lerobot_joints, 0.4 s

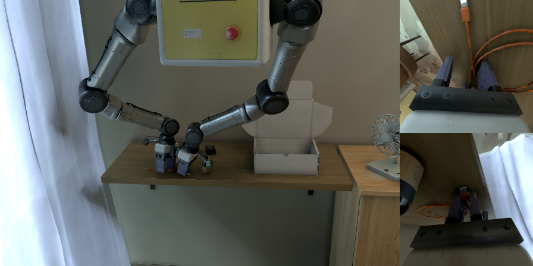R joints 32 -11 -110 63 31 -47 16, 209 213 18, 3 34 -94, -99 10 0, 14. L joints -2 43 -51 98 34 -74 -61, 212 291 19, -20 6 -98, 94 -27 -21, 52. Torso joints 591. Base. Camera -1110 -295 683, 89 29 -34, 30 -95 -4
{"right_j1.pos": 31.7, "right_j2.pos": -10.8, "right_j3.pos": -110.0, "right_j4.pos": 63.0, "right_j5.pos": 31.0, "right_j6.pos": -46.9, "right_j7.pos": 16.0, "right_grip.pos": 15, "left_j1.pos": -1.7, "left_j2.pos": 43.4, "left_j3.pos": -51.3, "left_j4.pos": 97.9, "left_j5.pos": 33.6, "left_j6.pos": -73.6, "left_j7.pos": -61.2, "left_grip.pos": 56, "t1.pos": 591.4, "forward.pos": 0.0, "left.pos": 0.0, "turn_left.pos": 0.0}

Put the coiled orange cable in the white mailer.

{"right_j1.pos": 31.8, "right_j2.pos": -10.7, "right_j3.pos": -110.0, "right_j4.pos": 62.9, "right_j5.pos": 31.2, "right_j6.pos": -46.7, "right_j7.pos": 15.8, "right_grip.pos": 11, "left_j1.pos": -5.6, "left_j2.pos": 44.9, "left_j3.pos": -50.5, "left_j4.pos": 99.4, "left_j5.pos": 27.9, "left_j6.pos": -65.0, "left_j7.pos": -58.8, "left_grip.pos": 62, "t1.pos": 591.0, "forward.pos": 0.0, "left.pos": 0.0, "turn_left.pos": 0.0}
